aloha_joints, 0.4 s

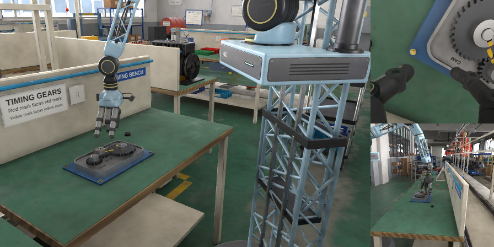R joints 48 63 15 101 -39 21 -80, 569 -383 928, 0 0 -100, 26 97 0, 57, tips 0 -41 176, 30 124 158, 0 39 178, -30 124 157. Torso joints 794. Camera 496 895 1416, -18 -92 -35, -98 19 2
[0.846, 1.100, 0.254, 1.767, -0.680, 0.359, -1.389, 0.37, 0.000, -0.041, 0.176, 0.030, 0.124, 0.158, 0.000, 0.039, 0.178, -0.030, 0.124, 0.157, 0.794]

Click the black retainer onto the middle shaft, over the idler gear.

[0.932, 1.127, 0.191, 1.667, -0.463, 0.387, -1.127, 0.38, 0.000, -0.041, 0.176, 0.030, 0.125, 0.157, 0.000, 0.039, 0.178, -0.030, 0.125, 0.157, 0.794]
